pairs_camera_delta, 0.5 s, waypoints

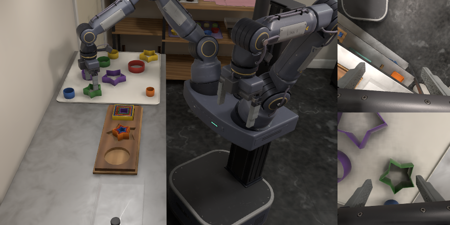R -334 -132 1454, -5 80 60, 50 54 -68, 86. L 184 -4 928, -4 80 60, 54 52 -66, 110. Base. Camera 833, 4 -80 -60

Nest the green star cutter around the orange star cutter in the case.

R: position x=+1 y=+6 z=+0 rotation rx=+0.1 ry=-0.8 rz=-0.6 | L: position x=+0 y=+0 z=+0 | base forward=+0 left=+0 turn_left=+0.0
